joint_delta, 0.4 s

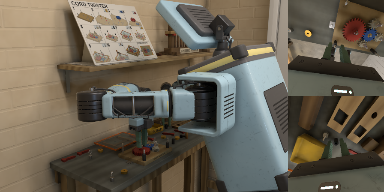R joints 107 46 -98 82 -93 78 -98, 562 -315 29, 0 0 -100, -71 -71 0, 25. L joints 111 40 -95 126 85 -86 87, 377 140 90, 0 0 -100, 0 -100 0, 25. Torso joints 438. Base. Camera -363 1039 540, 61 -76 -21, -78 -63 -1

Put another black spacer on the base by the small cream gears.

R493498498497496492502500 L507495510464516492468500 B500500500
